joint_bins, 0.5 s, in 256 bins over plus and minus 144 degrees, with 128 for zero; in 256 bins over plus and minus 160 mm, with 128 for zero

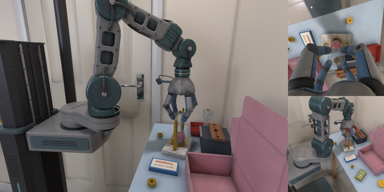R joints 32 -53 1 123 0 57 -2, 480 17 155, 0 0 -100, 92 39 0, 43, tips 0 -30 157, 31 0 157, 0 32 157, -30 0 158. Torso joints 569. Base. Camera 388 -638 406, -8 96 -26, 100 8 0

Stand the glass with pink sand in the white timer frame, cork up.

128 128 130 129 128 125 128 45 128 128 128 128 128 128 128 128 128 128 128 128 128 128 128 128
